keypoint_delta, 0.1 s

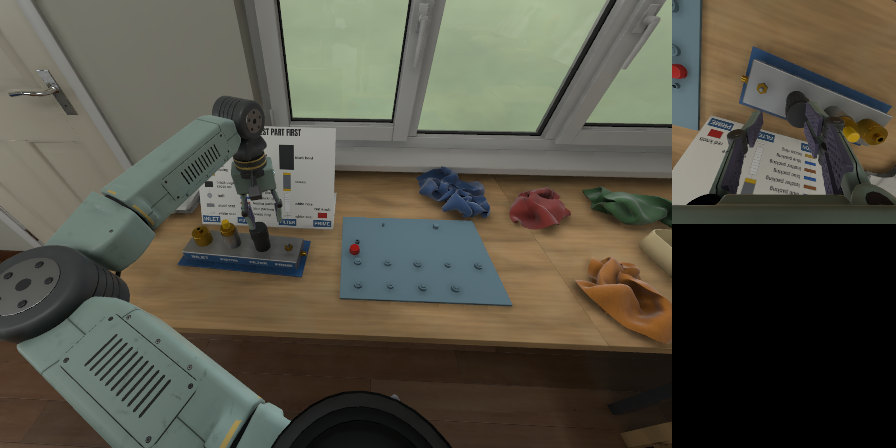R -176 440 486, 0 100 0, -97 1 -25, 54. Base. Camera 1321, 0 69 72, 100 0 0

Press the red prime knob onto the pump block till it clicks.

R552512503487499498512499500
